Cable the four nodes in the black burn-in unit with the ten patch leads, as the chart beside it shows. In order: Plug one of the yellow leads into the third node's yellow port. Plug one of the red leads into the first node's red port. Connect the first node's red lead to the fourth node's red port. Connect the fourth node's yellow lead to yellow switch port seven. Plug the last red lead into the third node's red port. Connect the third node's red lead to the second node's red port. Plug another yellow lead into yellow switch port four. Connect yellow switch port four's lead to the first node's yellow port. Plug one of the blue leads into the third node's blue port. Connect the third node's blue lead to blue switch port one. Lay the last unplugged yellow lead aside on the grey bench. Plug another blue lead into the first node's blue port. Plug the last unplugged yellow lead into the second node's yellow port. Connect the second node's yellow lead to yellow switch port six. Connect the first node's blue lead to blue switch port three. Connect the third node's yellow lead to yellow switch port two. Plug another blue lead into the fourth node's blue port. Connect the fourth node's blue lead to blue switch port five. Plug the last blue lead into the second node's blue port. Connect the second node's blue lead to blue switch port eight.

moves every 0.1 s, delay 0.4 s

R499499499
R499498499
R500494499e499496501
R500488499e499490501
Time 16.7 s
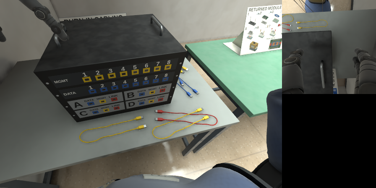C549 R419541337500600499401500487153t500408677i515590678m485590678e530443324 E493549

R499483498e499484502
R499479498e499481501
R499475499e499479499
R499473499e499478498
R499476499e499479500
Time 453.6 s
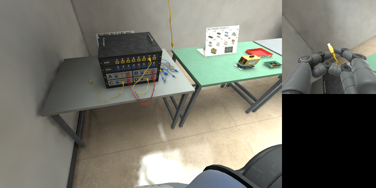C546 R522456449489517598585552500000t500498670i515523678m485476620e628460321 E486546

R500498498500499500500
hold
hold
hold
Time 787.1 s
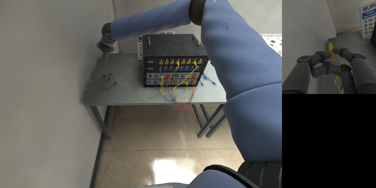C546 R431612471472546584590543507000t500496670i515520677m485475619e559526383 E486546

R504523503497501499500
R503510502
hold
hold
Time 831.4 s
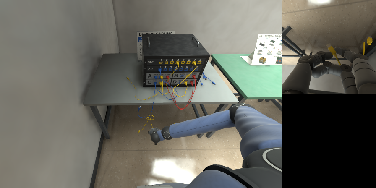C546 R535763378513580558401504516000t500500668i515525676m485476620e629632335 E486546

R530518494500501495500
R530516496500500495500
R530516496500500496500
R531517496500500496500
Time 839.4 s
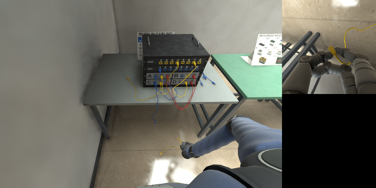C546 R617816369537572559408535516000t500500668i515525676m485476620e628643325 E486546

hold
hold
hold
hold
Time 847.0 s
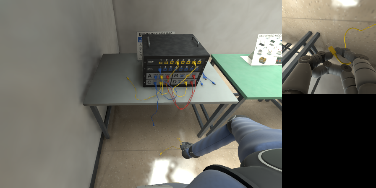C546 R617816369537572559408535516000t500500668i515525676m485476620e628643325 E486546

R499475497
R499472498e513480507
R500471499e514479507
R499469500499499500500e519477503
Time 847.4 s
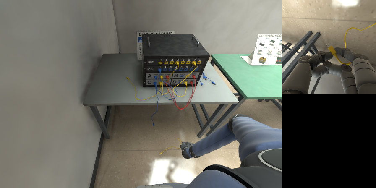C546 R617814369538572559408535517000t500500668i515525676m485476620e630642326 E486546

R501466498498498501500e528475494
R501460498496497502500
R501455498495496503500
R500448500494494503500
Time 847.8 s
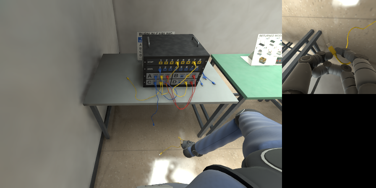C546 R617803368537572559408534516000t500500668i515525676m485476620e636633328 E486546

R500446499493494504500
R501444499493494504500e541451477
R501442499494493503500e539452473
R501443500495493502500
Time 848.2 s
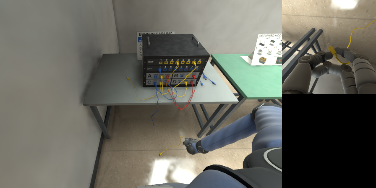C546 R617787367533576556406533511000t500500668i515525676m485476620e649618326 E486546

R500443502495493502500
R500444500495492501500
R501442500496491501500
R501443500498491501500
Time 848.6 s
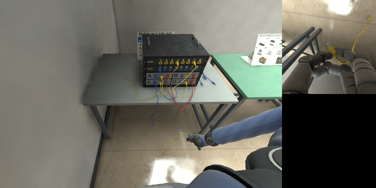C546 R617764367524583551404529499000t500500668i515525676m485476620e666597318 E486546

R501444500499491500500
R500444500499490499500
R500443499500489499500
R500443499501489499500
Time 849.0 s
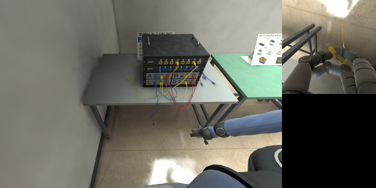C546 R617740367517586548405527486000t500500668i515525676m485476620e678579305 E486546

R500444499502490499500
R501443500503490498500e512476455
R500443500503491497500e510481456
R500444499504492497500
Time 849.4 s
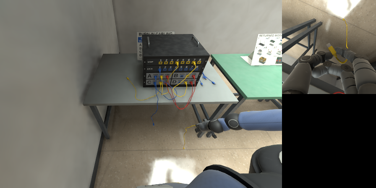C546 R617716367511587549408527472000t500500668i515525676m485476620e686565290 E486546

R499444499505492497500
R500445499506492496500
R500444501507493495500
R499448504508493495500e502490465
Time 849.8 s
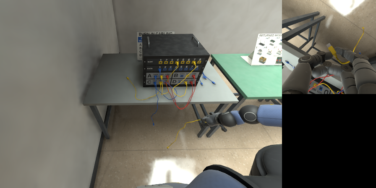C546 R617692367506585553414531460000t500500668i515525676m485476620e691554271 E486546

R498452507509493495500e501494467
R497461511510493495500e501498475
R497468513509492494500
R497471514508488492500
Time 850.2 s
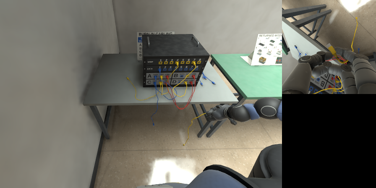C546 R617669368504580560421539453000t500500668i515525676m485476620e693547255 E486546

R497472515506484489500
R497472516503481487500
R496474519500480486500
R496480521499480485500
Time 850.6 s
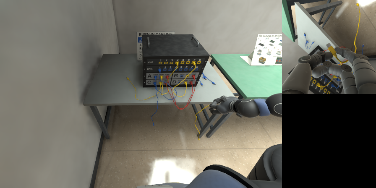C546 R616652373503571570430551451000t500500668i515525676m485476620e693546245 E486546

R495486523498481484500e501506520
R495492524497483483500e500508527
R494496525497483482500e500510534
R494498524497484481500
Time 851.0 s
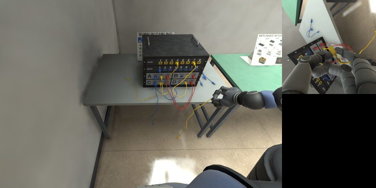C546 R615641380496568573456565438000t500500668i515525676m485476620e693544243 E486546

R494497523496484481500
R494497522495484481500
R494497520495485481500
R494498518494486481500
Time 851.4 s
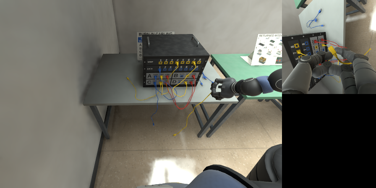C546 R613638390494572569491569428000t500500668i515525676m485476620e693547254 E486546

R495498517494486480500
R495499514493486480500
R495501511493487480500
R495500509494487479500
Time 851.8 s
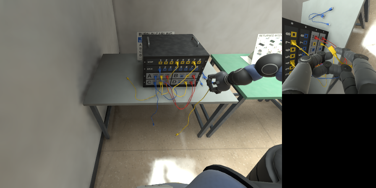C546 R611638400498577564527562426000t500500668i515525676m485476620e691551271 E486546

R496500507495487478500
R496499507493489479500
R495500507492491480500
R496500505494494486500e483495535
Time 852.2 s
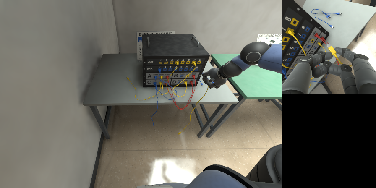C546 R610638406507582557558543431000t500500668i515525676m485476620e687555289 E486546

R497499501497497492500e491484519
R499497499498499494500
R499498499498498495500e494481512
R498499501498498496500e495483510
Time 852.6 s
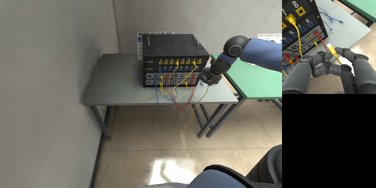C546 R609639410521583552579517441000t500500668i515525676m485476620e679559307 E486546

R499500500499499497500
R499500499499500498500
R500501498
hold
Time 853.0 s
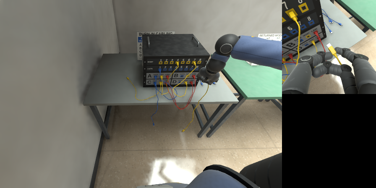C546 R609639410527582550582507443000t500500668i515525676m485476620e676554313 E486546

R499499499
hold
hold
hold
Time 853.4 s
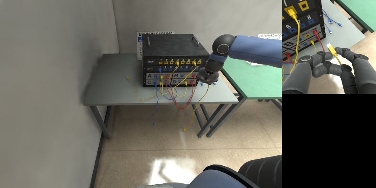C546 R609640411529582549583504444000t500500668i515525676m485476620e675551316 E486546

hold
R498498498
R498498497
hold
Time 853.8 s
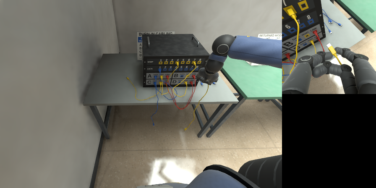C546 R609640411529582549583504444000t500500668i515525676m485476620e675551316 E486546

hold
hold
hold
hold
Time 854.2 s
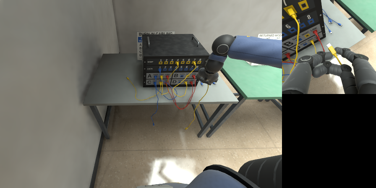C546 R609640410529582549583504444000t500500668i515525676m485476620e675551316 E486546

hold
hold
hold
hold
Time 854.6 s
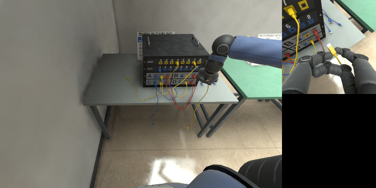C546 R609640410529582549583504444000t500500668i515525676m485476620e675551316 E486546

hold
R498500508
R498502518e495498509
R498504526e493497511
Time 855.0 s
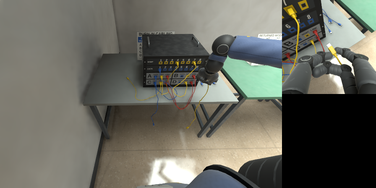C546 R609640410529582549583504444000t500500668i515525676m485476620e675551316 E486546

R499504528
R499504528
R499504529
R499504529501500499500
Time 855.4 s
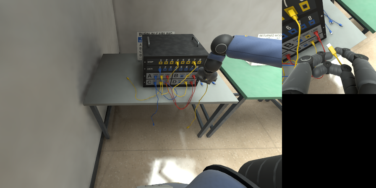C546 R608641415529583549583504444000t500500668i515525676m485476620e673551319 E486546

R499504529
R498503526
R498502521
R499500512
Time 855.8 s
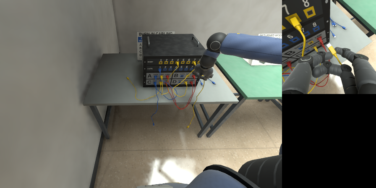C546 R608644427529583548583504444000t500500668i515525676m485476620e669550325 E486546

hold
hold
hold
hold
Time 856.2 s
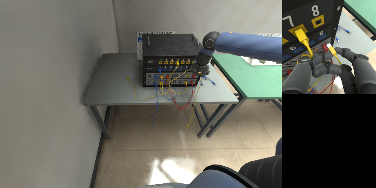C546 R608646438530582548583503444000t500500668i515525676m485476620e665551331 E486546

R499498499
hold
hold
hold
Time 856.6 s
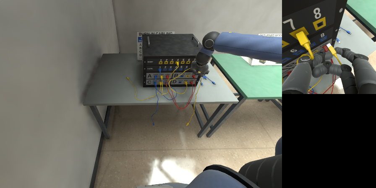C546 R608646440530582549583504444000t500500668i515525676m485476620e664551331 E486546

hold
hold
hold
R498498503500500501500
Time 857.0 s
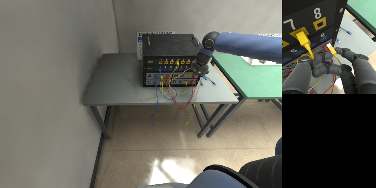C546 R608646440530582549583504444000t500500668i515525676m485476620e665551331 E486546

R498497506500500503500
R498497508500500503500e500498499
R498497507501500503500
R498497504
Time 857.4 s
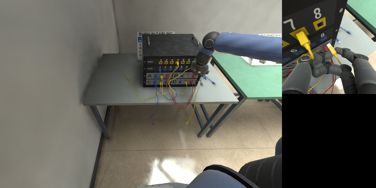C546 R608646440530582549583504444000t500500668i515525676m485476620e664551331 E486546

R499498500500500501500
hold
hold
hold
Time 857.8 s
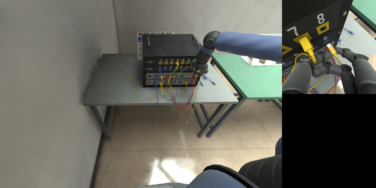C546 R608646443527583549583507444000t500500668i515525676m485476620e664551331 E486546

hold
hold
hold
hold
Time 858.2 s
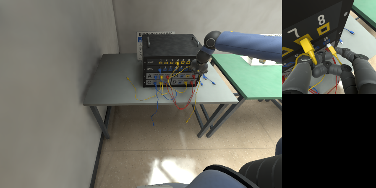C546 R607646444525583550583508444000t500500668i515525676m485476620e665551331 E486546

R500497501
R500497502499500499500
R499498501
hold
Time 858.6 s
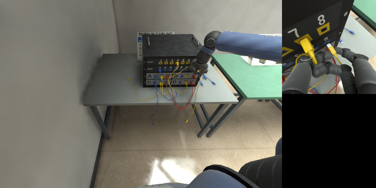C546 R607646444525583550583508444000t500500668i515525676m485476620e665551331 E486546

R499498500
hold
R500497500500501501500
R500497500500501502500
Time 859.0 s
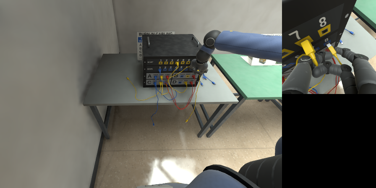C546 R608646445526583549583507444000t500500668i515525676m485476620e664551332 E486546

R500498500499500502500
R499498500
R499498500500500499500
R499498500500500497500
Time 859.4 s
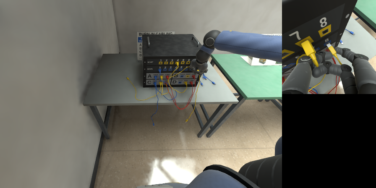C546 R608646445526583549583507444000t500500668i515525676m485476620e664551332 E486546

R498499500500500496500
R499499500500501496500
R500498500500501497500
R499498500500500499500
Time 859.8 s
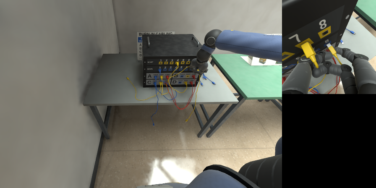C546 R608646445524584549583508444000t500500668i515525676m485476620e664551332 E486546

R499497500500500502500
R499497500500500503500
R499497500500500502500t500499497
Rt500494499
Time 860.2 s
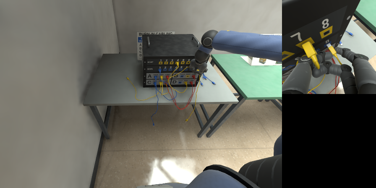C546 R608646446529582549583504444000t500500668i515525676m485476620e662551334 E486546

R499497500t500491500
Rt500495499
Rt500504496
Rt500514493
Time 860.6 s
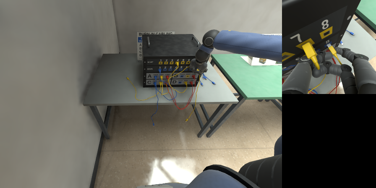C546 R608646446527583549583506444000t500500668i515525676m485476620e663551333 E486546

hold
Rt500513497
Rt500518493
Rt500520490
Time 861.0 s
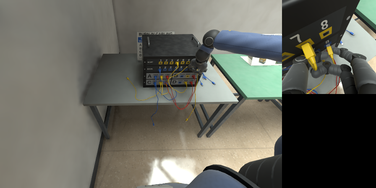C546 R608646446527583549583507444000t500490668i515517674m485475619e663551333 E486546

Rt500521488
Rt500520488i500484495
hold
Rt500516490
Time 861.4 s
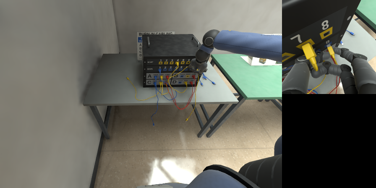C546 R608646446527583549583507444000t500495668i515521675m485475619e663551333 E486546

Rt500513492
Rt500509494
Rt500506495i500482494
Rt500503496
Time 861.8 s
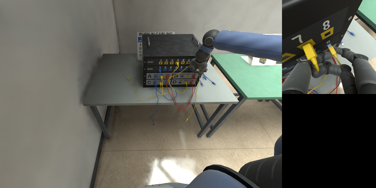C546 R608646446527583549583506444000t500500668i515525677m485475619e663551333 E486546

hold
hold
hold
R499497500501500500500
R499498500503498499500
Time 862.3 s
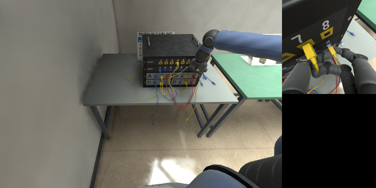C546 R608646446527583549583506444000t500498668i515523676m485475619e663551333 E486546

R500499500506497497500
R500500500507496496500
R499499501507496497500
R499498501
R499497501502499500500
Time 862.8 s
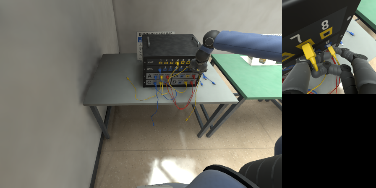C546 R608646446527582551583507445000t500497668i515522676m485475619e664551332 E486546

hold
R498497501501500501500
hold
R499497501500500499500
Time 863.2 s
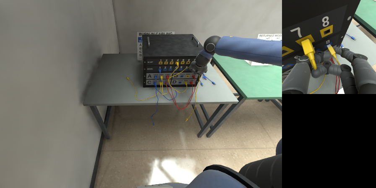C546 R608647447528577558586507449000t500497668i515522676m485475619e666553329 E486546

R499497501500500498500
R498497501500500498500
hold
R499497501500500501500
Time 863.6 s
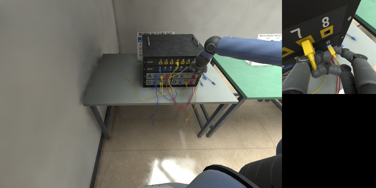C546 R608647447527576559586508449000t500497668i515522676m485475619e666553329 E486546

hold
hold
hold
R496497502
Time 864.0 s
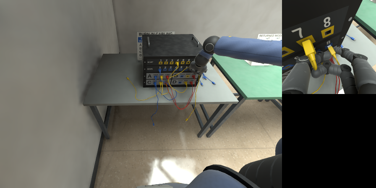C546 R608647447529576558586506449000t500497668i515522676m485475619e665553330 E486546

R495498503
R495498503
hold
hold
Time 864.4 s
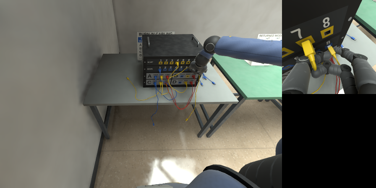C546 R608647447528577558586507449000t500497668i515522676m485475619e666553330 E486546

R497497499
R497497498
R497497498
Rt500503499
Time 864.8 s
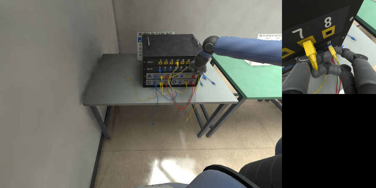C546 R607647448528576558586507449000t500498667i515523676m485475619e665553331 E486546

Rt500506495
hold
hold
Rt500487501i500508500
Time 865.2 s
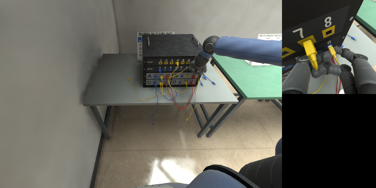C546 R607647448528576558586507449000t500497667i515523676m485475619e665553330 E486546

Rt500489500i500514501
Rt500489500i500516502
Rt500489501i500509502
Rt500495502i500497501
